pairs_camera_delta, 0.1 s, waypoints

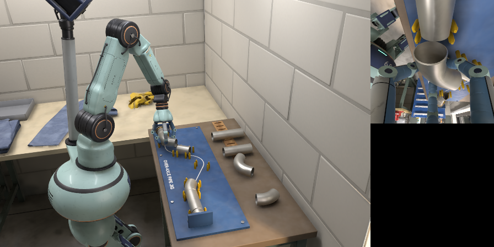R -97 81 1586, 8 99 8, 93 -4 -36, 47, tips 0 -28 145, 32 18 147, -25 16 146. Base. Camera 861, -4 -89 -46

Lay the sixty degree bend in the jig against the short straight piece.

position x=+0 y=+7 z=+3 rotation rx=+0.1 ry=-0.1 rz=+0.0 grip=-15 thumb thumb_x=+1 thumb_y=+10 thumb_z=-3 index index_x=-26 index_y=-13 index_z=-11 middle middle_x=+18 middle_y=-1 middle_z=-6 | base forward=+0 left=+0 turn_left=+0.0
